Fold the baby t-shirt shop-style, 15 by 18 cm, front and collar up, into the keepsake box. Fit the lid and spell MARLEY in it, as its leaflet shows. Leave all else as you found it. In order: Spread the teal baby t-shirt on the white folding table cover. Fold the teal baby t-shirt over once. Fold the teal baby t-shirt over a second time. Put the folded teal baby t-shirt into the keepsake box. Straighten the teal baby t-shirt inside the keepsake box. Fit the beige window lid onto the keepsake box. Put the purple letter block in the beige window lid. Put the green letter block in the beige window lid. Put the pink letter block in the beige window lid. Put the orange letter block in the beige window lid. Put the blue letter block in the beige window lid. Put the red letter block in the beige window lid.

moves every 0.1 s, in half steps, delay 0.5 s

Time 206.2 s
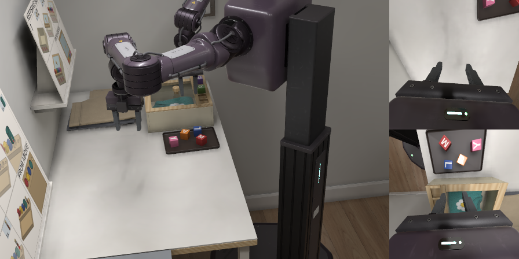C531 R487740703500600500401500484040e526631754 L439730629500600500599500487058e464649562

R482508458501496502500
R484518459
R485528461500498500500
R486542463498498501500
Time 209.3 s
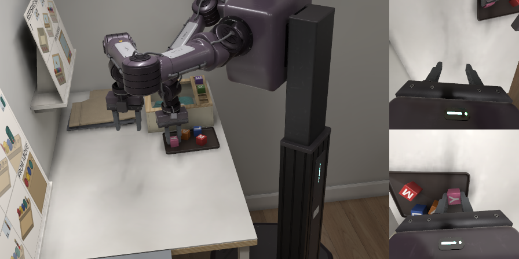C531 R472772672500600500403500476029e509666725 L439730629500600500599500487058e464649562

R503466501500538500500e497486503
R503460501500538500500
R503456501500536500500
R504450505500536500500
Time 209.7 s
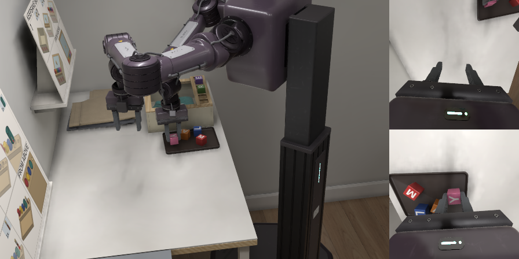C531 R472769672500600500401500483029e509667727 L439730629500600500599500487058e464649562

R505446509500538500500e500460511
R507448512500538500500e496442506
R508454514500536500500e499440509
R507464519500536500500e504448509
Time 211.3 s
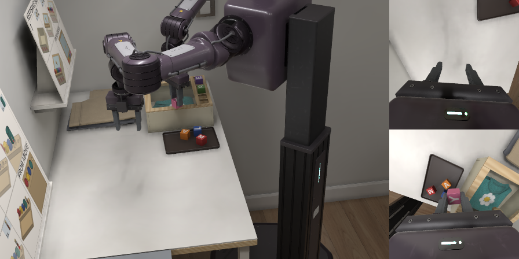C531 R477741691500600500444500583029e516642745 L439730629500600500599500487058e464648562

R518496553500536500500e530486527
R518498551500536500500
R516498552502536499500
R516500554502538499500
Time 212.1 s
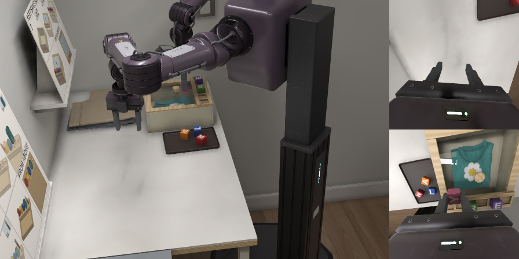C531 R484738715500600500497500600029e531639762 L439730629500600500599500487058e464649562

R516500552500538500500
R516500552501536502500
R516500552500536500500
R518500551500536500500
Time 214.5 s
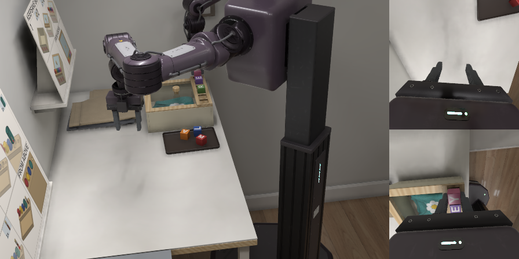C531 R496745760500600500599500511029e561649780 L439730629500600500599500487058e464649562

R503510501
R503508501
hold
R502502499
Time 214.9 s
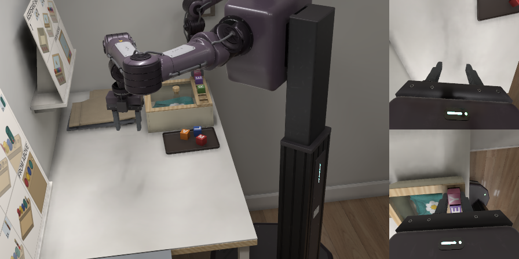C531 R496747759500600500599500511029e560650780 L439730629500600500599500487058e464649562

hold
hold
R502502499500500500511
hold
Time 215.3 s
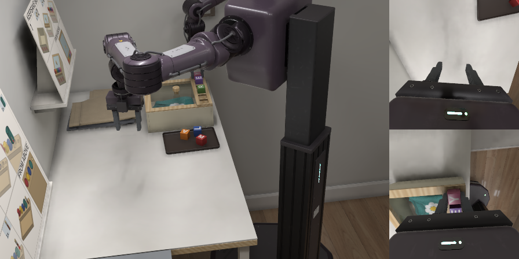C531 R495749759500600500599500511029e560651780 L439730629500600500599500487058e464649562

hold
hold
hold
hold
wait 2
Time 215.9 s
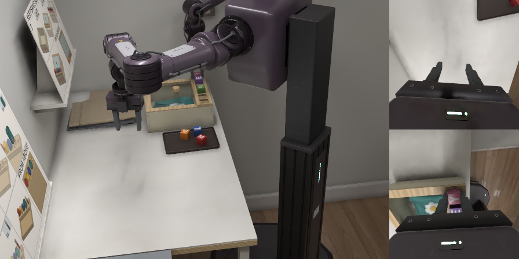C531 R495749759500600500599500511035e560651780 L439730629500600500599500487058e464649562

R504488500
R503478501e503484501
R502472499
R501470497
R501472491500496500500
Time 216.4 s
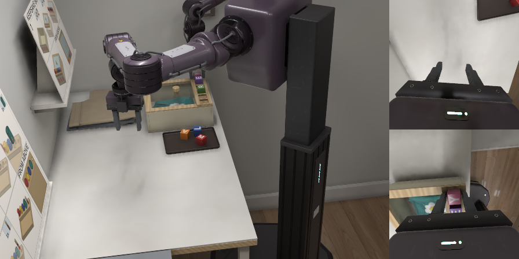C531 R495750759500600500599500511040e560651780 L439730629500600500599500487058e464649562

R499474481500490500500
R496478463500486500500e482474492
R493484449500484500500e472470487
R493490443500482500500e464482484
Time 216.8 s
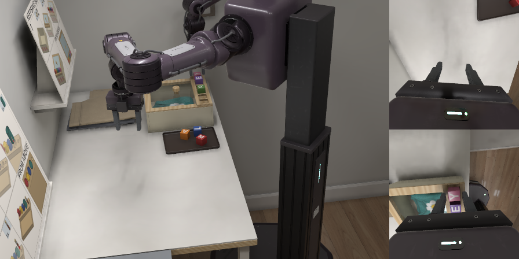C531 R495745759500600500599500511040e560648780 L439730629500600500599500487058e464648562

R492496441500480500500
R493500436500478500500
R490500431500476500500
R492500428498474501500
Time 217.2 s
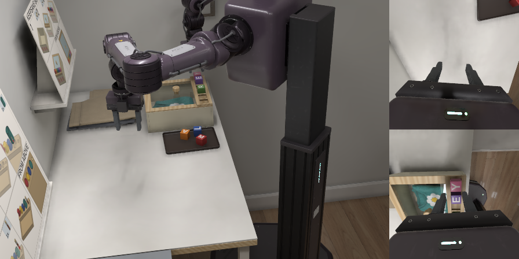C531 R495740753500600500598500519040e559645779 L439730629500600500599500487058e464648562

R491502426498472501500
R490502424500472500500
R491502426500472500500e445496463
R490504429500472500500
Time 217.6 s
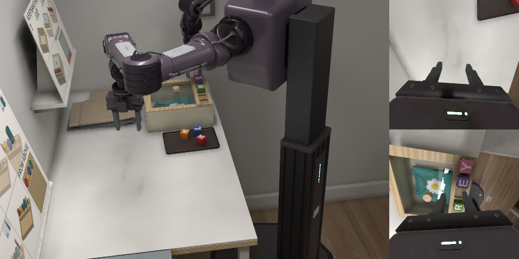C531 R492739740500600501594500535040e551642776 L439730629500600500599500487058e464649562

R490504429498472501500
R490504431498472501500
R492504435500474500500
R493504438501474502500
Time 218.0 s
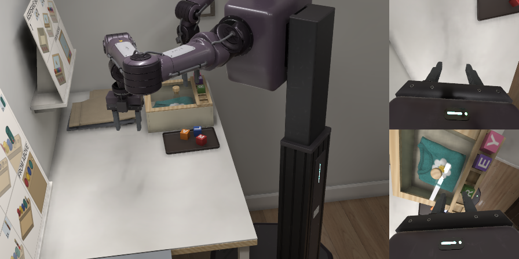C531 R489740723500600500585499553040e541643770 L439730629500600500599500487058e464649562

R492506441499472503500
R494508445498472501500
R493514449500474500500
R495530453500476500500
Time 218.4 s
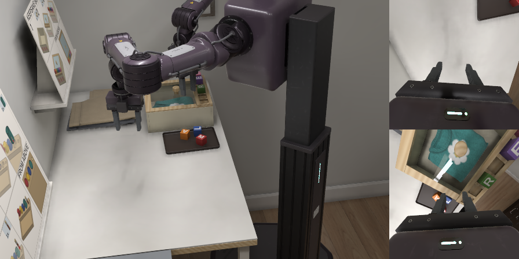C531 R486741708500600500571500570040e530643762 L439730629500600500599500487058e464648562

R496546456500480500500e469520454
R496556463500482500500e472528455
R497558471500484500500e479546467
R500554483499486503500
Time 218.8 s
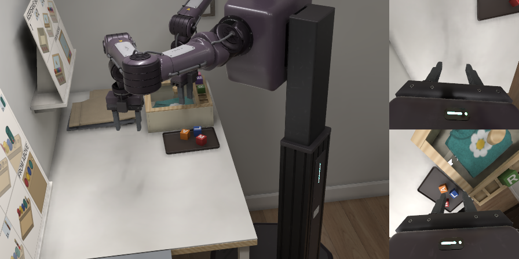C531 R484743695500600500555500583040e522644753 L439730629500600500599500487058e464648562

R502550493499490503500
R501544497500494500500
R503540497500498500500
R501534497
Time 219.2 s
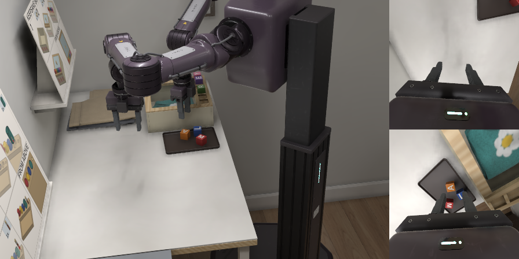C531 R483753686501600500542499591040e515649744 L439730629500600500599500487058e464649562

R503530501
R503526501
R504522500
R503510501
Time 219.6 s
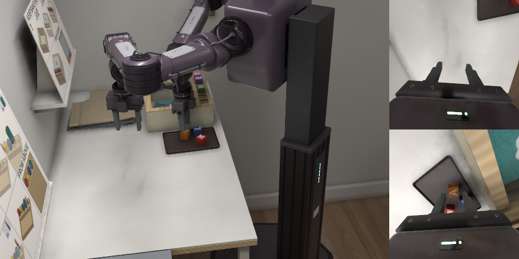C531 R482764684501600500535499593040e513657740 L439730629500600500599500487058e464649562

R503502501
hold
R503498501500500500460
hold
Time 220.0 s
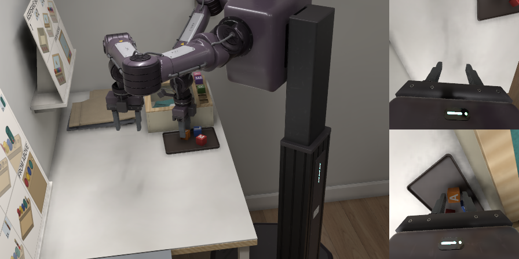C531 R482771684500600500536500593040e512661738 L439730629500600500599500487058e464649562

hold
hold
hold
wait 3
R504492499
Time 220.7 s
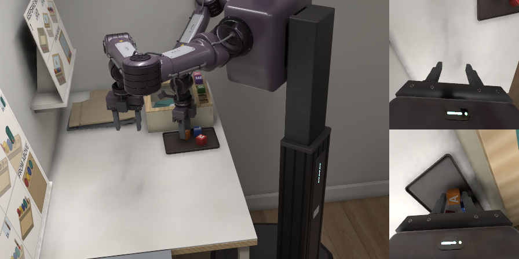C531 R482772684500600500536500593032e512662738 L439730629500600500599500487058e464649562

R504484499
R503476501
R503470501
R503462501
R503458501
R503454501500506500500
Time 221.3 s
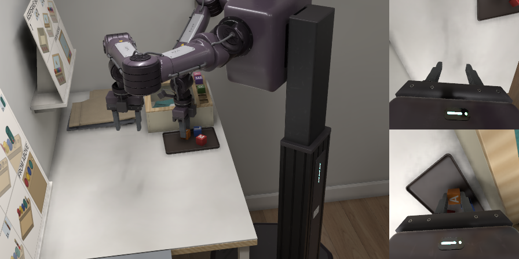C531 R482771684500600500536500593029e512662738 L439730629500600500599500487058e464649562

R503452503500512500500
R505450507500516500500
R507450508500520500500
R509454512500522500500
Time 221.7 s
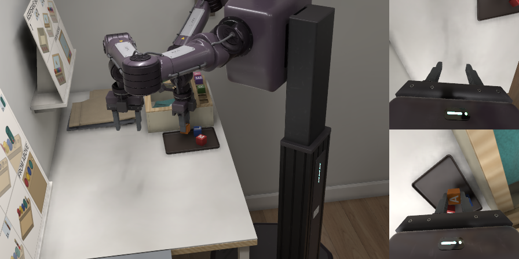C531 R482764684500600500536500593029e513658740 L439730629500600500599500487058e464649562

R510458515500526500500e510476515
R512462521500530500500e513466517
R516466526500532500500e516464520
R521470533500532500500e521476526
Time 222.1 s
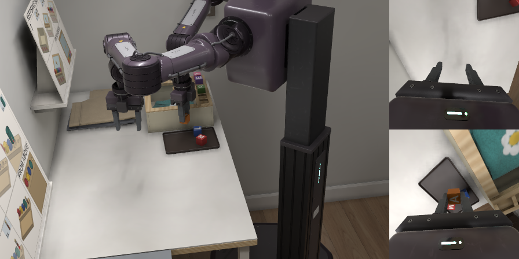C531 R483754685500600500545500590029e514653743 L439730629500600500599500487058e464649562

R522472541500532500500e526486533
R525480544500532500500e529492536
R525486544500532500500e529484532
R525492544500532500500e530476527
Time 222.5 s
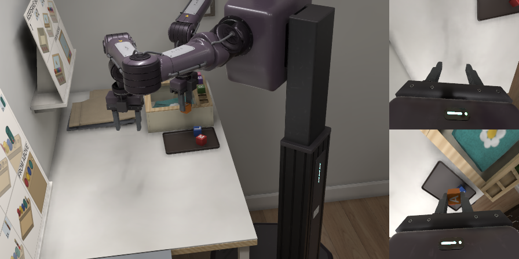C531 R485745688500600500562500578029e517647747 L439730629500600500599500487058e464648562

R523496543500532500500e530484527
R525500542499532498500e531498531
R525502542499532498500e534502534
R525502544500530500500
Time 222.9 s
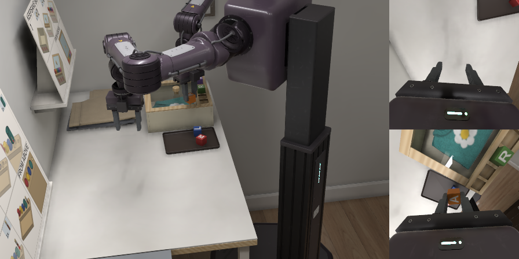C531 R489740697500600500579500561029e523643755 L439730629500600500599500487058e464648562

R524502544500528500500
R523504543500524500500
R523510536502522499500
R516514526502518499500
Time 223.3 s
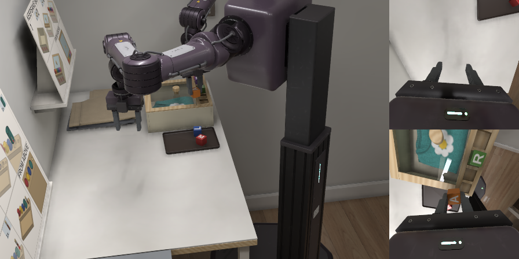C531 R494739706500600500592500539029e530640762 L439730629500600500599500487058e464648562

R511518517500514500500
R505518509
R503518503
R503510501501500502500
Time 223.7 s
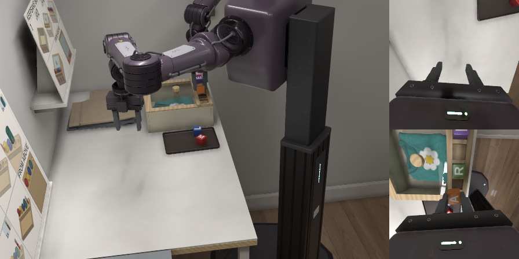C531 R499740716500600500598500520029e539641769 L439730629500600500599500487058e464649562

hold
hold
R502500499
R502504499
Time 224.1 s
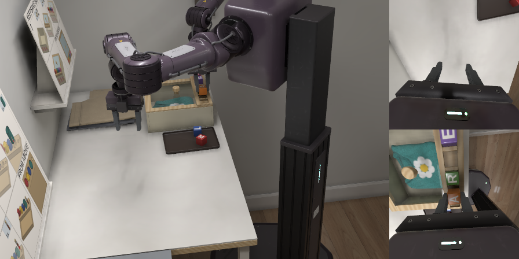C531 R500744719501600500599499511029e542643771 L439730629500600500599500487058e464649562

R502506499
R503508501
R503510501
R504512500
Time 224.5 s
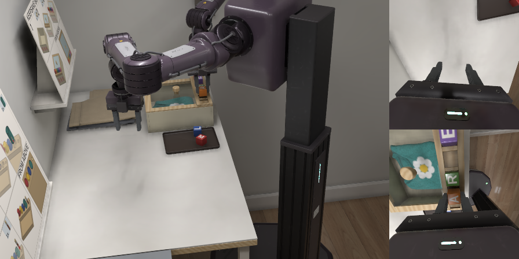C531 R500745719500600500599500511029e541644771 L439730629500600500599500487058e464649562

R504512500
R502510499
hold
hold
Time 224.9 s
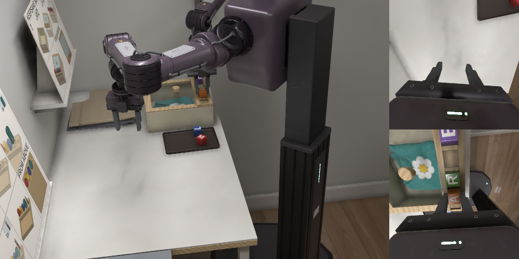C531 R500747719500600500599500511029e541645771 L439730629500600500599500487058e464649562

hold
R502502499500500500511
hold
hold
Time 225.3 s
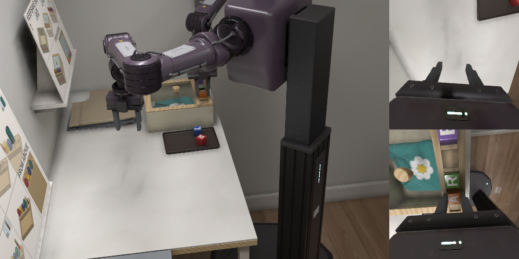C531 R500749719500600500599500512029e541646771 L439730629500600500599500487058e464649562

hold
hold
hold
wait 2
R503490501
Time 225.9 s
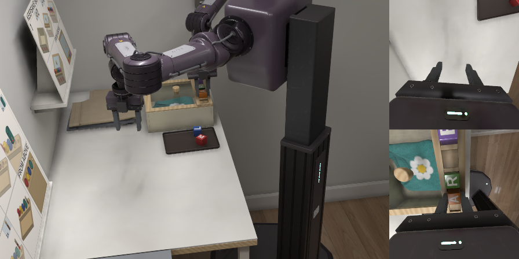C531 R500749719500600500599500512035e540646771 L439730629500600500599500487058e464649562

R503482501
R503476501
R502474499
R503474497
R501476491500502500500e496482495
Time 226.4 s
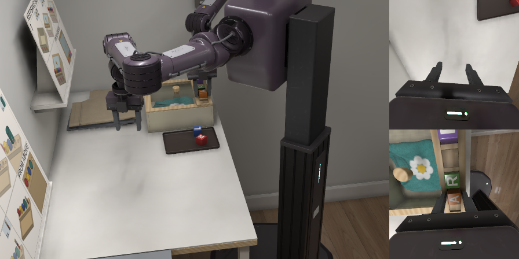C531 R500750719500600500599500512040e540647771 L439730629500600500599500487058e464649562

R498478477
R496480461500502500500
R494488451500504500500
R493496449500504500500
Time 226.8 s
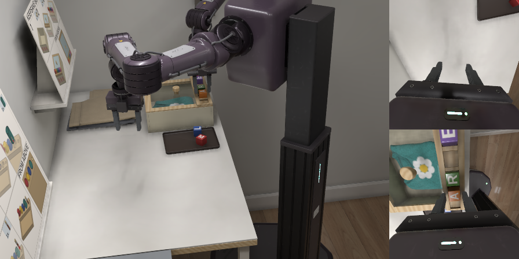C531 R500745719500600500599500512040e541644771 L439730629500600500599500487058e464649562

R491506450498504501500
R492512452498504501500
R493518455500504500500
R495522459500504500500
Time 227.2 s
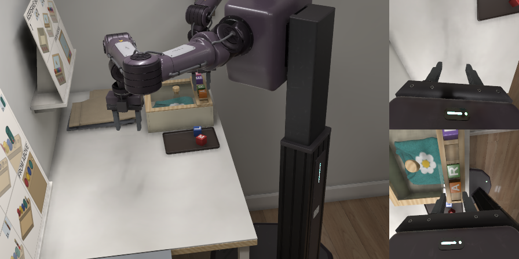C531 R499740714500600500599500510040e538641768 L439730629500600500599500487058e464649562

R496530463500504500500
R495534465500504500500
R497540469500504500500e474526471
R498544473499504503500e478528472
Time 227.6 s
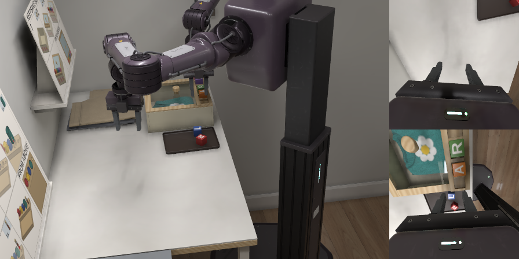C531 R497741703500600500600500507040e530644762 L439730629500600500599500487058e464649562

R498546479e482528477 Le497496503
R499546485500502500500
R501544491500502500500
R502544495
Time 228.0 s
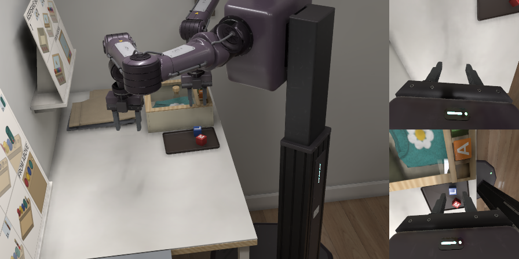C531 R495747694501600500600499504040e523649755 L439730629500600500599500487058e464649562

R502538499
R502534499
R503530501500502500500
R503526501
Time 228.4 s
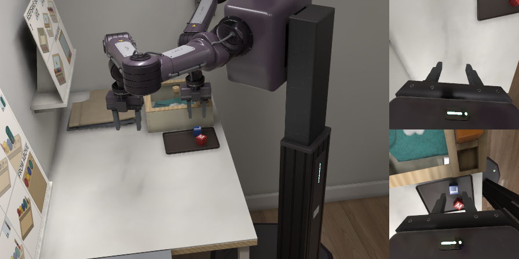C531 R494758689500600500600500502040e518655750 L439730629500600500599500487058e464648562

R504522499
R503516501
R503508501
hold
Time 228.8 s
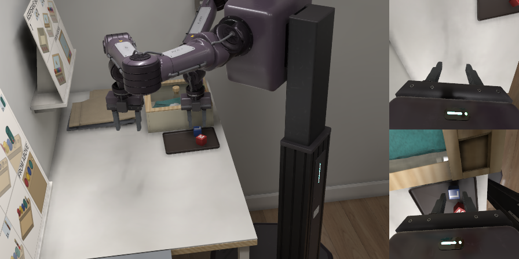C531 R494767688500600500600500501040e517661748 L439730629500600500599500487058e464649562

hold
R502498499501500502460
hold
hold
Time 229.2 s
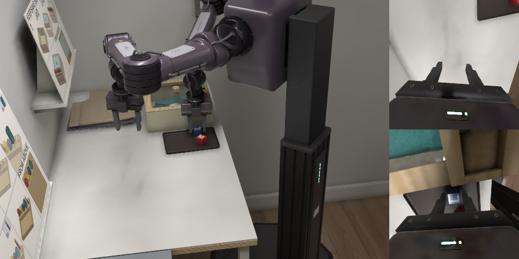C531 R494772689500600500600500500040e517664747 L439730629500600500599500487058e464649562

hold
hold
hold
hold
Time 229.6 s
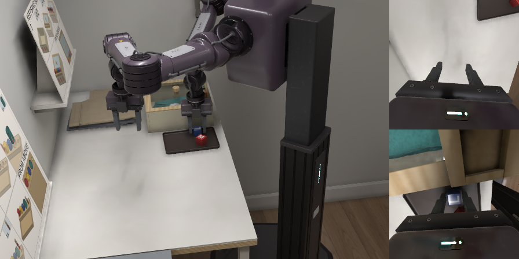C531 R494772688500600501600500500040e517664747 L439730629500600500599500487058e464649562

hold
R503490501
R503482501
R504474500
R504468500
R502460499e499472503
